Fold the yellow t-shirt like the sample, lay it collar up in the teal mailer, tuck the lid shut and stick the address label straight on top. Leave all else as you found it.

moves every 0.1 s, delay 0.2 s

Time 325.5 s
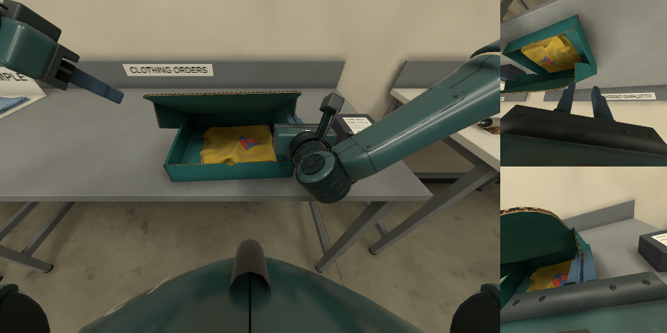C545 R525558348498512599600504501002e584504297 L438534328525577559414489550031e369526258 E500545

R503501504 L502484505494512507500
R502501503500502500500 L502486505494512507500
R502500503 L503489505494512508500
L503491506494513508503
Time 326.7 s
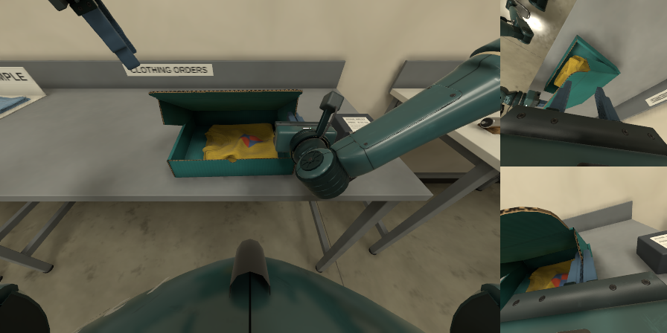C545 R526558350500512599600503500002e584504297 L453524336518596522460487591045e391508284 E500545

L526500510495511507500
L525501509496509506500e531486513
L524503508496508504500e527485507
L523504508497507504503e526486505
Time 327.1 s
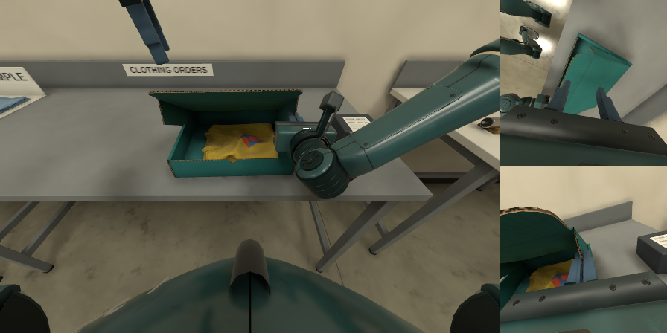C545 R526558350500512599600503500002e584504297 L464524340511599512477491597049e405503292 E500545

L522506508497506504500e525492507
L521506508498506503500
L520508508498505503500
L519508507498505503500
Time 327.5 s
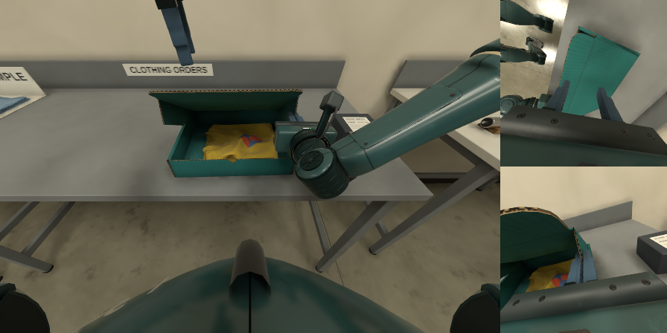C545 R526558350500512599600503500002e584504297 L473526343507600507487494599052e416499295 E500545

L518508506498505503500
L517508506498504502500
L516508506498504502500
L514507505498504502503
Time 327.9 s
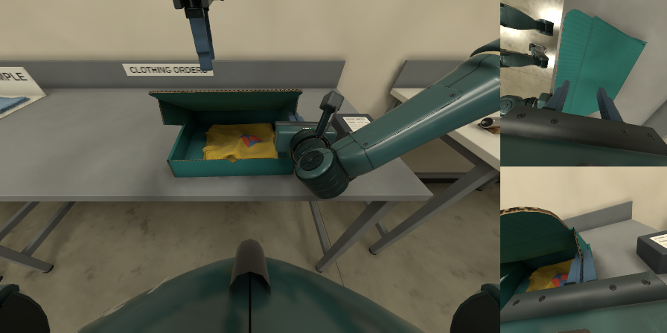C545 R526558350500512599600503500002e584504297 L481529346503600503493497600052e425500299 E500545

L513507504499503502500
L511506503499502502500
L506503502
L502501501500501500500
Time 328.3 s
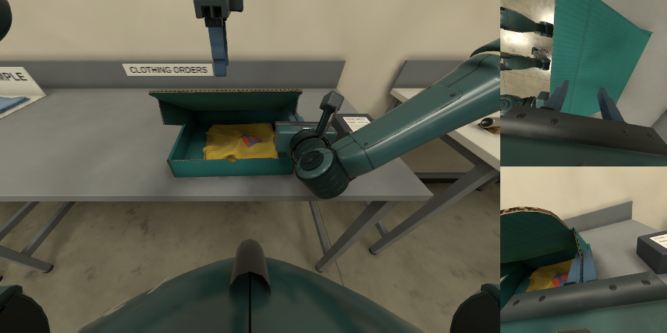C545 R526558350500512599600503500002e584504297 L486532347500600501498499600055e432501301 E500545

hold
hold
L501502498500499500500
L503505496500498500500
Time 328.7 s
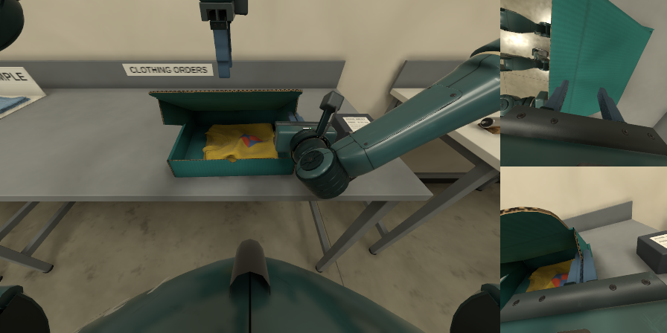C545 R526558350500512599600503500002e584504297 L487532348500600501499499600055e432501301 E500545

L503507495
L501507495
L500507495
L500507495
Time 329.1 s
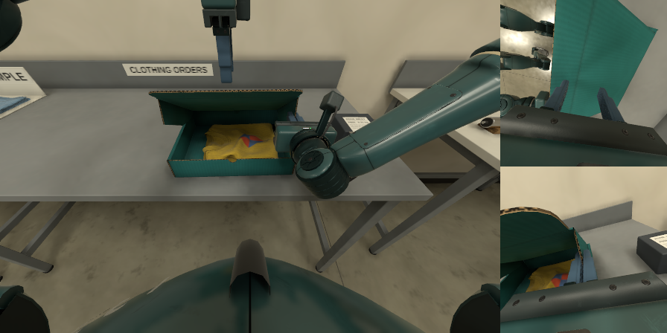C545 R526558350500512599600503500002e584504297 L488535346500600501497499600055e431502301 E500545

L500507496
L500506496
L500506496
L500507496
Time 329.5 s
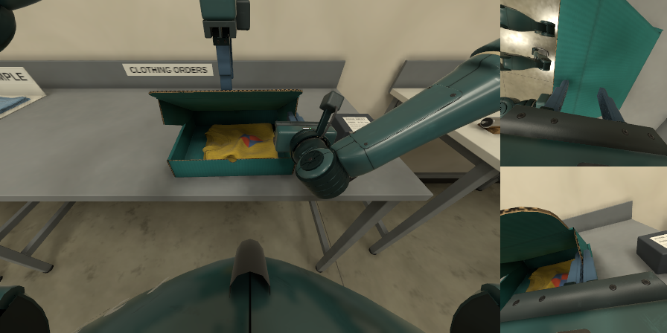C545 R526558350500512599600503500002e584504297 L488537344500600501497499600055e429503301 E500545

L500508496
R500500501499501501500 L500508496
L500509497
L500510498
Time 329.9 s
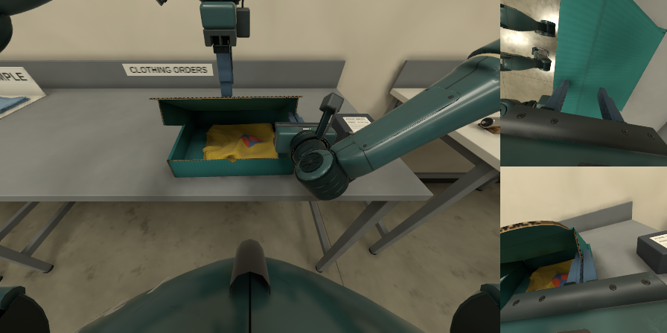C545 R526558350500511599600504500002e583504297 L488540342500600501497499600054e427503301 E500545

L500510499
L500509500
R501498500 L500508501
L500507501
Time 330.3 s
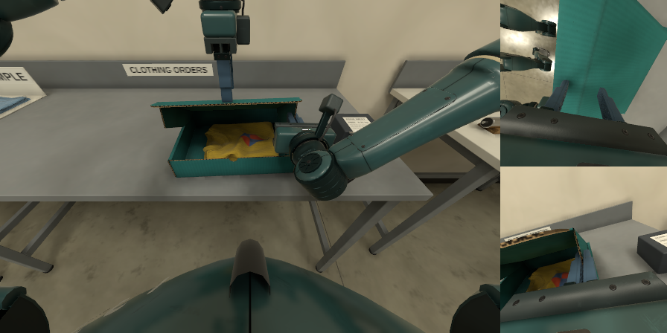C545 R526558350500511599600504499002e583504298 L488542342500600500497500600055e426504302 E500545

hold
hold
hold
L499503502
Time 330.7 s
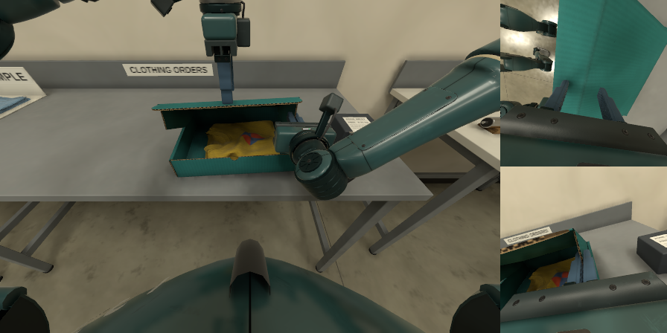C545 R526558350500511599600504499002e583504298 L488542341500600499497501600055e426505302 E500545

L499501503
L500499503
L500497503
L500495503
L500494503
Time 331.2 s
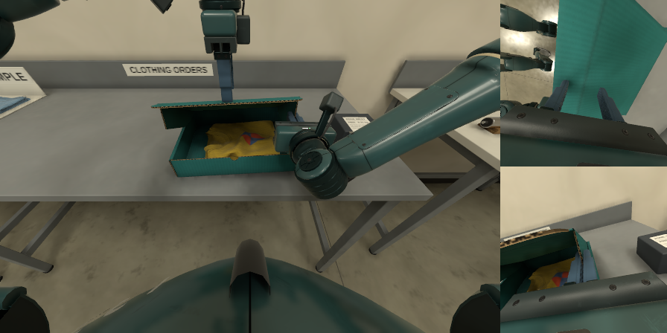C545 R526558350500512599600504499002e584504297 L488541342500600499497501600055e427504302 E500545

L500493503
L502492503
L506491504
L510492504
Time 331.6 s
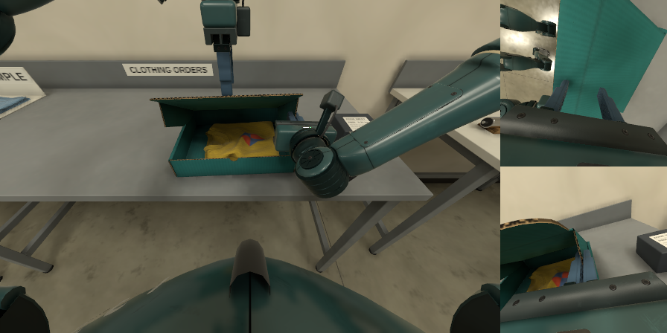C545 R526558350500513599600504499002e584504297 L488538343500600500497500600055e428503302 E500545

L515494503
L519496501
L524498500
L526498500
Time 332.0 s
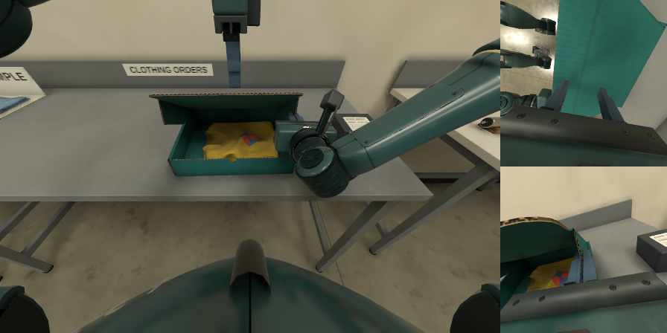C545 R526558350500513599600504499002e584504297 L494535344500600501497499600055e435502302 E500545

L526499501
L523500501
L520501500
L518501500
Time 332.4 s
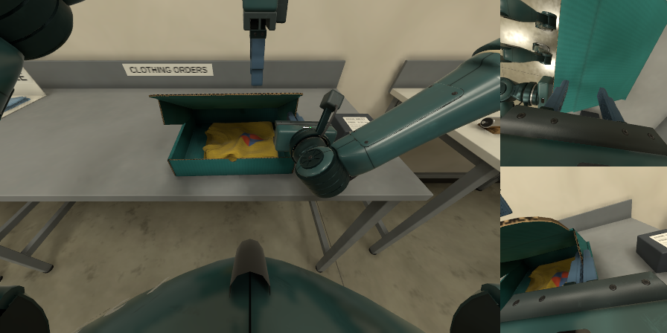C545 R526558350500513599600504499002e584504297 L504535344500600501497499600055e446502302 E500545

L516501500
L514501500
L511501500
L509501500
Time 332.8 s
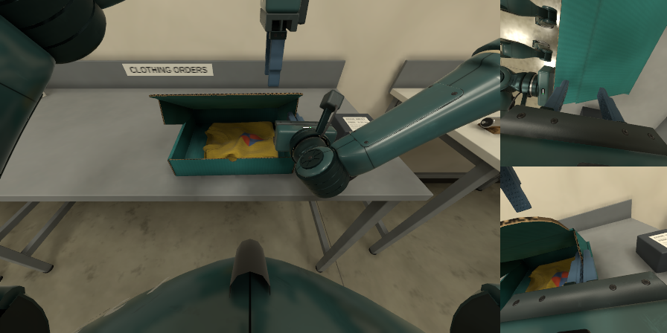C545 R526558350500513599600504499002e584504297 L511535344500600501497499600055e453503302 E500545

hold
hold
L500500500
hold
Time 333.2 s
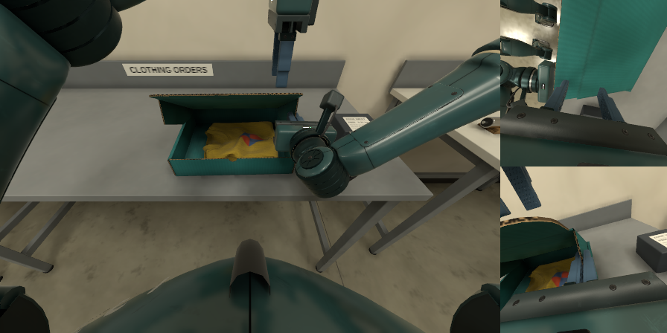C545 R526558350500513599600504499002e584504297 L514535344500600501497499600055e456503301 E500545

L501500499
L502502498
L504504497
L503506497
L501505496
L499504497
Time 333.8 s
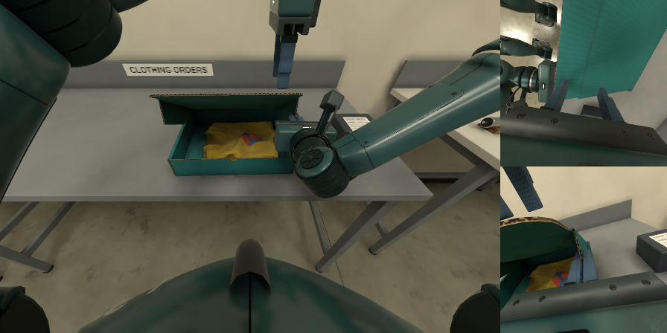C545 R526558350500513599600504499002e584504297 L515537344500600501497499600055e456503302 E500545

L500503498
L500503499
hold
hold
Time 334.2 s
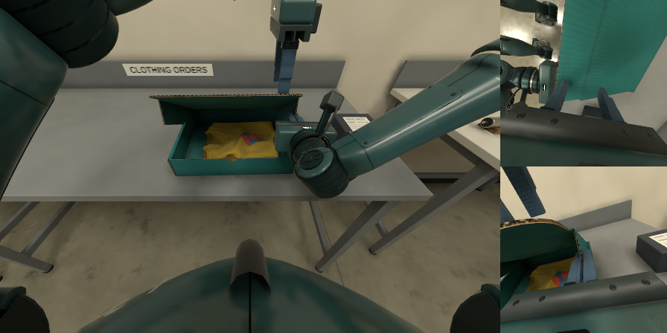C545 R526558350500513599600504499002e584504297 L515538342500600501497499600055e454504302 E500545

hold
R500499501501500500510
hold
hold
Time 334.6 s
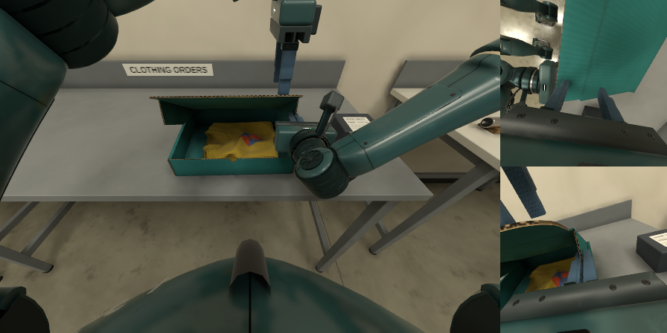C545 R526558350500513599600504499003e584504297 L515538342500600501497499600054e454504302 E500545

hold
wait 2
R500502499
R500504499e495498501
R500505500e493496501
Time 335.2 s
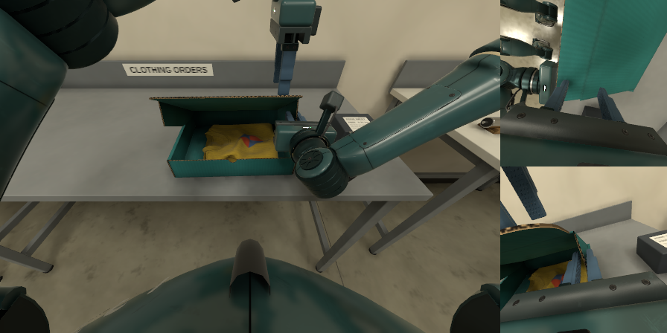C545 R527558350500512599600504499012e584504297 L515538342500600501497499600055e454504302 E500545

R500505500e492496501
R501505500e492495500
R500505500e492496500 Le500497498
R500504500e494497501
